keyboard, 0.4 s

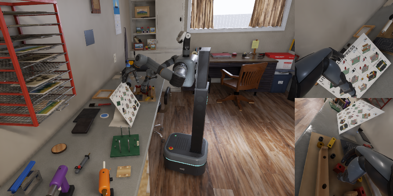R -42 774 1921, -1 100 -1, -60 -2 -80, 34, tips 17 22 123, 26 72 124, 6 72 125, -15 73 121. L -153 495 1464, 0 100 0, 94 0 -35, 96, tips 17 13 122, 29 -106 123, 6 -107 125, -18 -107 121. Base. Camera 1568, -2 41 91, 100 4 0

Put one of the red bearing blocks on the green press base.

R> f12 s1
